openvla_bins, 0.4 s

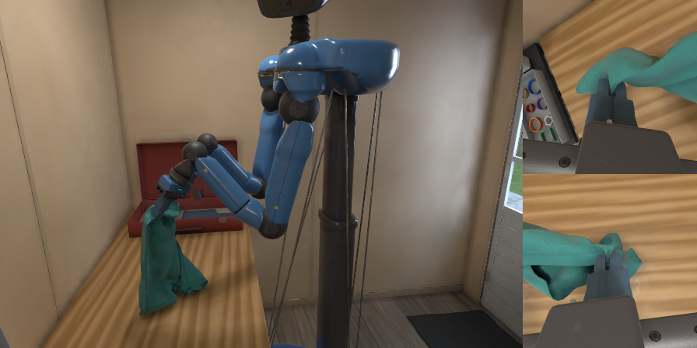R -314 76 1241, -55 81 18, -17 -32 93, 2. L -327 121 1077, -56 81 16, 46 15 87, 4. Base. Camera 785, -2 -96 -27

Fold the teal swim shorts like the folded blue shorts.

128 128 128 128 128 128 0 127 127 128 128 128 128 0 128 128 128
